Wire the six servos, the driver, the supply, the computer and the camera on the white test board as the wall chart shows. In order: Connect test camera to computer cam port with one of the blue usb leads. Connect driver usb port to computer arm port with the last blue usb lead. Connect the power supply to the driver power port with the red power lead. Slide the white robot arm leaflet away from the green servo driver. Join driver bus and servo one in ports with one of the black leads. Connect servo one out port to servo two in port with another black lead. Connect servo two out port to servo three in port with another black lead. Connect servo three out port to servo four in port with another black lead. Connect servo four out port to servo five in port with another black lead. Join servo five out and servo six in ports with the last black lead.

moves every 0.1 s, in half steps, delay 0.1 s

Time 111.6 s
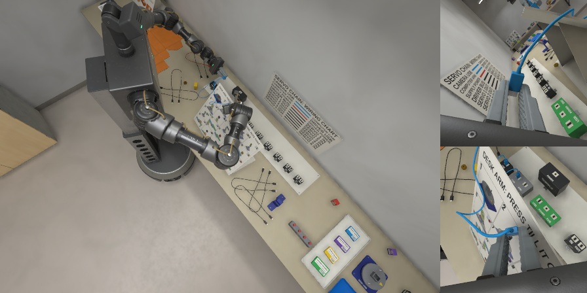C571 R533802412486581557597500524015e523741314 L529813470559500419458585469015e436777546

B501500506
B501500506
B501500505
B501500504
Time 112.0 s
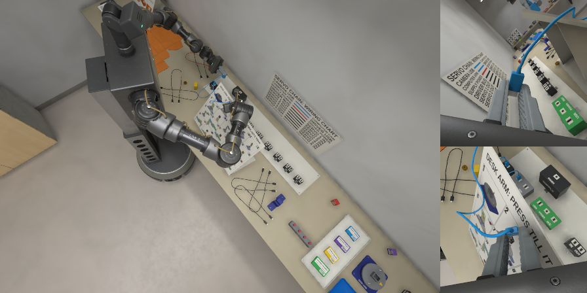C571 R533802414485581557597500526015e525741316 L529813472560500420458585469015e434777547

B500500503
B500500503
hold
B501500502
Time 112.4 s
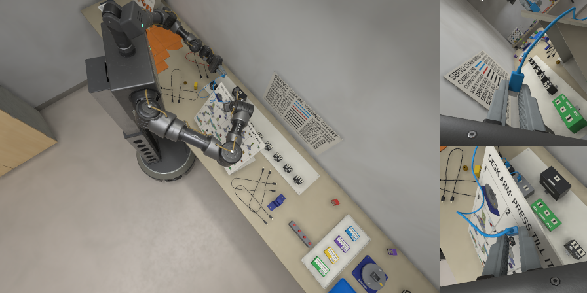C571 R533802415484581557596500526015e526741318 L528813473561500421459585468015e433777547

hold
hold
B500500501
B500500503
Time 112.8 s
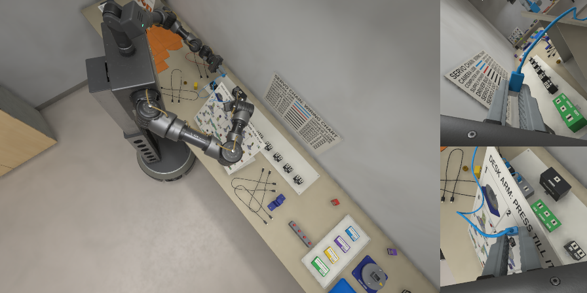C571 R533802416484581557596500527015e526741318 L528814474561500421459585468015e433777547

B501500506
B502500509
B502500512
B502500514
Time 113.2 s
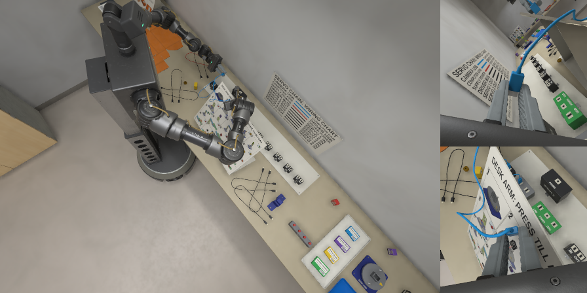C571 R533802418483581556596500529015e528741320 L527813476562500422459585468015e431777548

B502500516
B503500517
B503500517
B503500517
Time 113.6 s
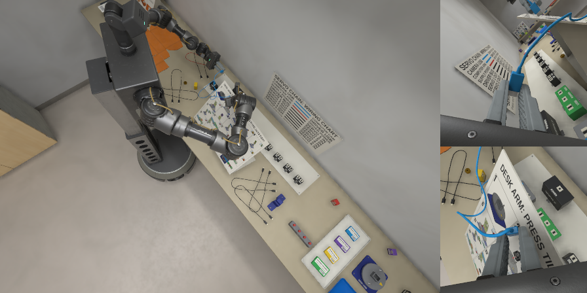C571 R534802425481581555594500533015e533741326 L525813482566500425461585466015e426777549

B503500518
B503500517
B503500516
B503500514
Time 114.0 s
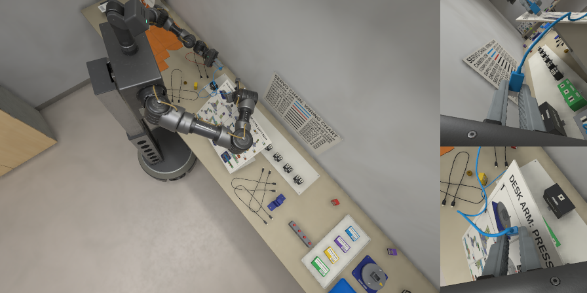C571 R534802431478581554593500537015e538741333 L523814488570500428462585464015e420777550

B502500513
B501500510
B501500508
hold
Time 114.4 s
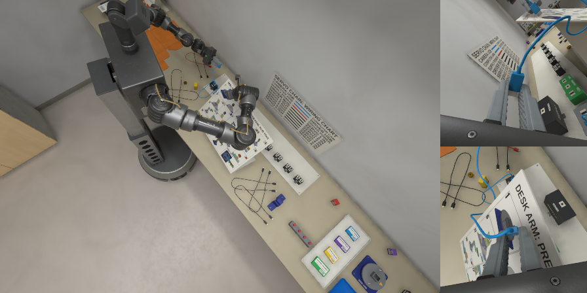C571 R534802436476581554591500541015e542741338 L521814492572500431464585462015e416777551

B501500502
B500500502
B501500504
B501500506
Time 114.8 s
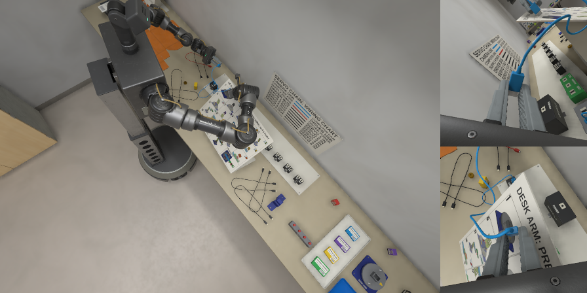C571 R534802437476581553591500541015e543741339 L520814493573500431464585462015e415777551

B502500509
B502500511
B502500513
B502500515
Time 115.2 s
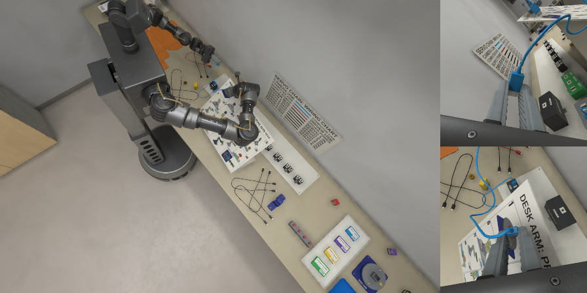C571 R534802441474581553590500544015e545741343 L519813497574500433465585461015e412777552

B503500517
B503500517
B503500517
B503500518
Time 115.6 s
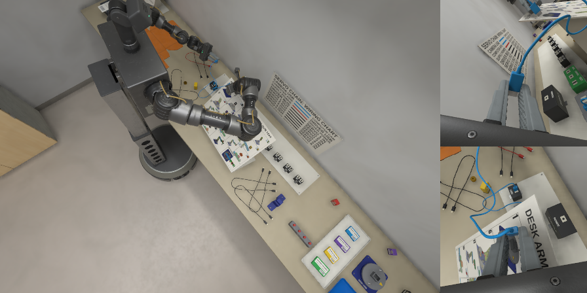C571 R534802447472581552588500548015e549741349 L515813502577500437467585460015e407777552

B503500518
B503500517
B503500515
B502500513
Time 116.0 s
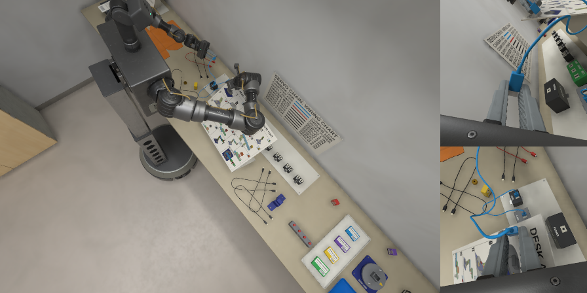C571 R533802454469581550585500552015e553741357 L512813508580500441469585458015e401777552

B502500511
B502500510
B501500507
B500500505
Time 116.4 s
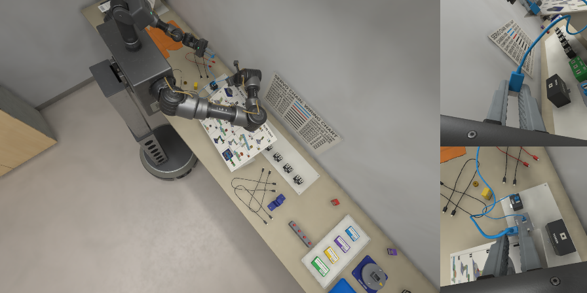C571 R532802458468581549584500555015e556741362 L510813511582500443470585457015e397777552

B501500504
B503500513
B505500527
B506500538
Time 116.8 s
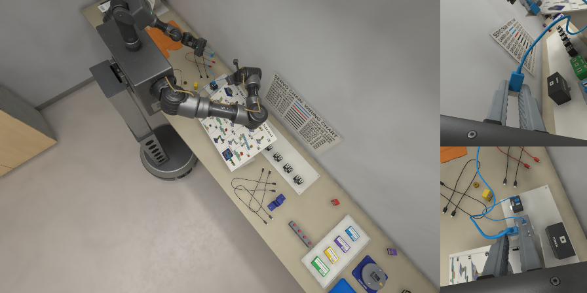C571 R532802461467581548582500557015e557741365 L507813514584500445472585456015e395777552

R498502507 L498502505 B505500533
L497500503 B503500518
R499498496
hold
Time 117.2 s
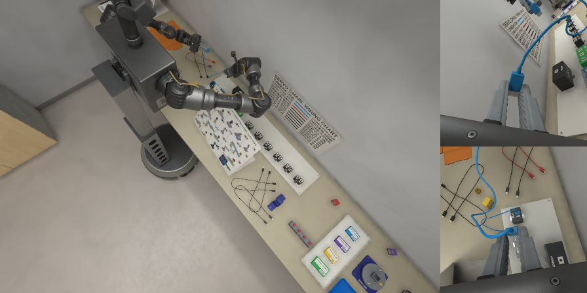C571 R529802473463581545577500563015e562741380 L500814524588500452475585454015e384777551

hold
hold
hold
hold
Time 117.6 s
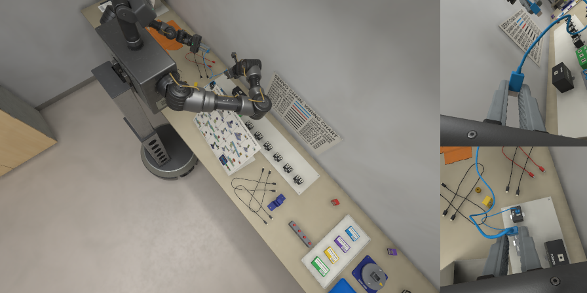C571 R529802471463581546578500563015e562741379 L501813522588500452475585454015e384777552

L500500500
hold
hold
hold
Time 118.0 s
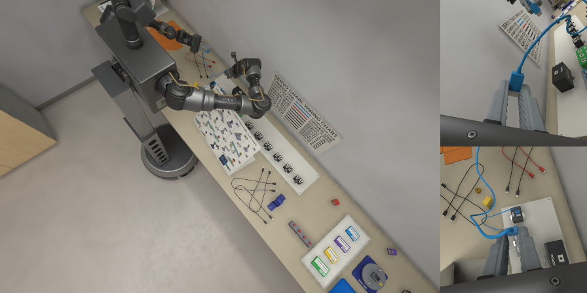C571 R529802471463581546578500563015e562741379 L501813522588500452475585454015e385777552

hold
R499520496503498501500 L510500488
R502544487504498501500 L525502470
R506570470507498502500 L541502449
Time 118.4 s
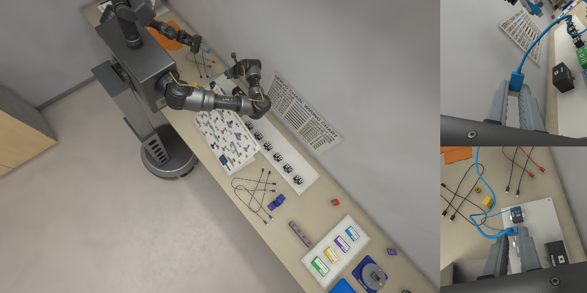C571 R529804471462580546577500564015e562742378 L502814521588500452475585454015e385777551

R510580458507498502500 L551502437
R509586448 L556502433
R507582442 L555502435
R505580437 L553502436
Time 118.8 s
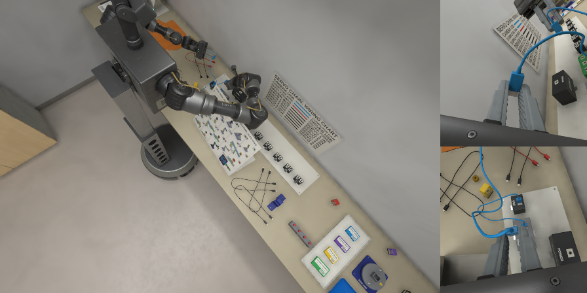C571 R531820462461578548576498565015e559750370 L513814508587500452475585454015e393782547

R505576432499502498500 L553502436
R504572428497502499500 L555502433
R503572427496502499500 L556502431
R511572436496502499500e488512472 L556504433e559514464
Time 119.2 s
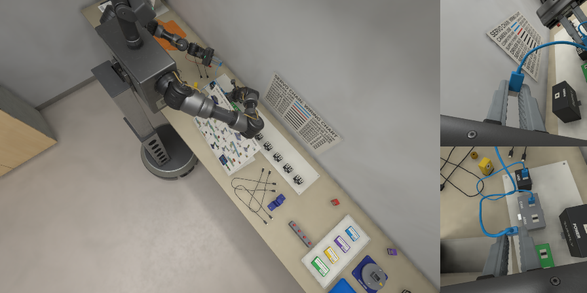C571 R531836449462579548577499564015e555756359 L524815495587500452475585454015e404786541

R520568456495500498500e493512492 L553504436
R531556491 L547502447
R533542516497500499500 L539502454
R530526523 L527502469
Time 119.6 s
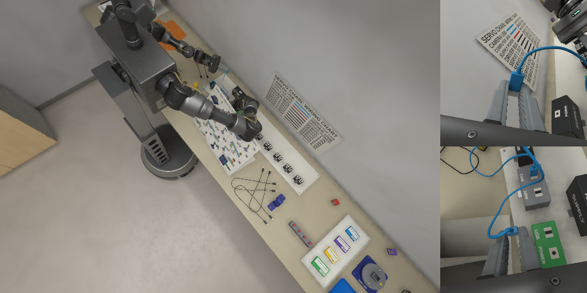C571 R536849442462581546577500564015e554759357 L535815483588500452475585454015e416789533

R521518518 L520502478
R510508509 L509500488
R503502503
hold
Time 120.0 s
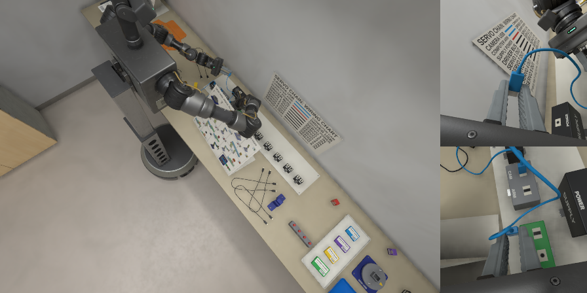C571 R540852445463581545577500564015e554762362 L538816479588500452475585454015e420790529

hold
hold
R512504509 L500500500
R523510517
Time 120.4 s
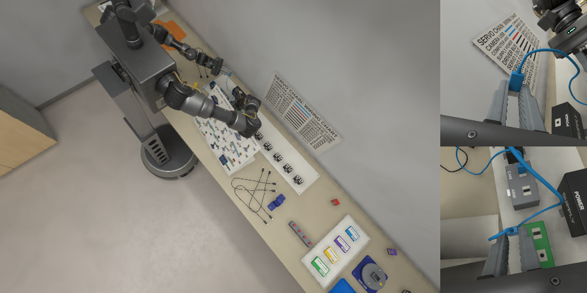C571 R540852445463581545577500564015e554762363 L538816479588500452475585454015e420790529

R528518524
R525524523
R517526517500500500500
R512528510
